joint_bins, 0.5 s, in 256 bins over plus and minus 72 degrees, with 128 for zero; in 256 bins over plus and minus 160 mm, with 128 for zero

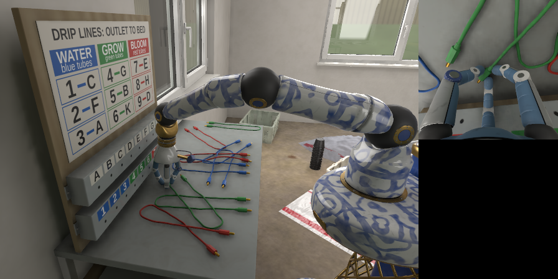R joints 7 69 -42 62 46 60 -78, 612 -281 16, 6 -2 -100, 88 48 4, 17, tips 0 -16 147, 14 9 147, -14 9 147. Torso joints 513. Base. Camera 608 530 529, -16 -90 -40, -98 18 0

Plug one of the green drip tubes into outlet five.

128 128 128 128 128 128 128 7 128 131 126 121 124 124 134 126 124 128 128 128 128
